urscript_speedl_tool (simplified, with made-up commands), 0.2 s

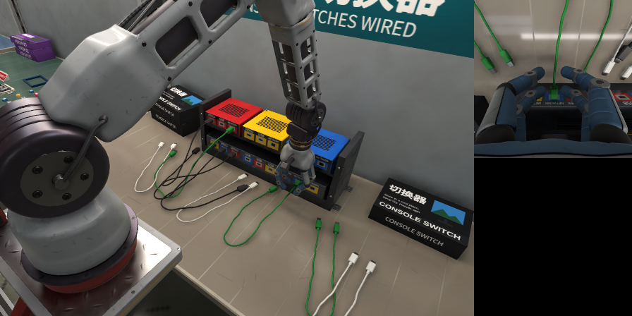R 182 594 671, 1 100 2, -82 0 57, 24, tips 19 -20 147, 18 20 146, -18 20 147, -18 -20 147. Base. Camera 1481, 1 59 80, 100 -2 0

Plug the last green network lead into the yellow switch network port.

speedl(in_tool([0.101, -0.080, -0.052, -0.01, 0.02, -0.21]), a=5)
rq_move(207)
set_thumb([0.000, 0.000, 0.000])
set_index([0.000, 0.000, 0.000])
set_middle([0.000, 0.000, 0.000])
set_ring([0.000, 0.000, 0.000])
set_base([0.000, 0.000, 0.00])
